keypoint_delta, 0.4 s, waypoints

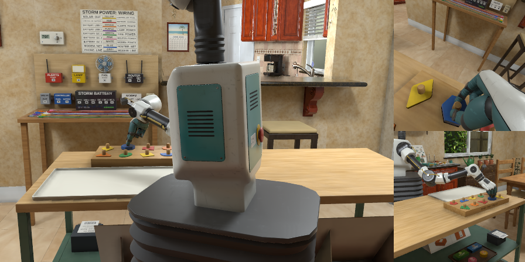R -289 395 1601, -37 93 -8, -20 0 98, 3, tips 15 33 124, 16 58 125, 6 45 63, -10 42 56, -22 42 51. Base. Camera 461, 0 21 98, 100 -2 0

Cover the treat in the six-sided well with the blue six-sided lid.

R500511499500500505501500496t502515496i502487495m500500500r500500500l500500500 B500500500
